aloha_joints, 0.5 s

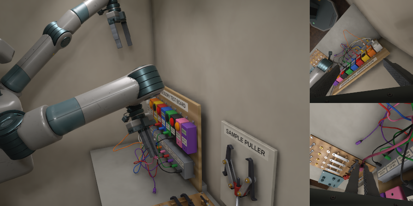R joints 113 30 -122 111 -88 93 -19, 570 -270 1036, 4 -49 -87, 100 8 0, 12. L joints 137 -16 136 26 57 111 127, 698 88 1485, 13 -19 -97, 82 57 0, 128. Torso joints 751. Base. Camera -49 -1100 1572, 59 76 -28, 78 -62 -6
[2.393, -0.274, 2.366, 0.449, 0.998, 1.942, 2.216, 1.00, 1.966, 0.517, -2.123, 1.937, -1.543, 1.622, -0.339, 0.10, 0.751, 0.000, 0.000, 0.000]

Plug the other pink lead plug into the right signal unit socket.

[2.396, -0.279, 2.365, 0.461, 0.997, 1.937, 2.209, 1.00, 2.068, 0.605, -2.193, 2.161, -1.898, 1.522, -0.788, 0.00, 0.752, 0.000, 0.000, 0.000]
